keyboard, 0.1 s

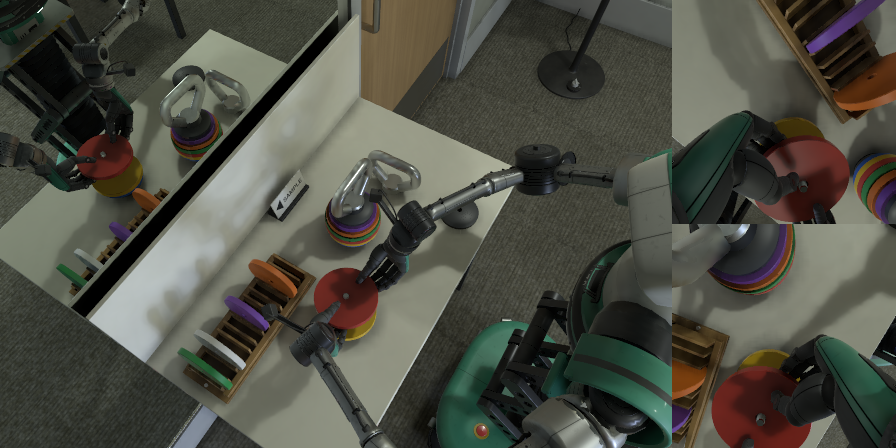R 19 1108 479, -68 55 -49, 35 83 44, 16, tips 16 35 123, 20 68 126, 4 64 126, -13 63 123, -27 59 109. L -47 1105 401, 40 47 78, 35 -87 35, 24, tips 15 -28 124, 21 -67 125, 4 -66 125, -12 -66 121, -27 -68 109. Base. Camera 1240, -3 87 49, 100 4 0

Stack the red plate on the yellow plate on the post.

R> f4 L> a2 f3 s3 x3
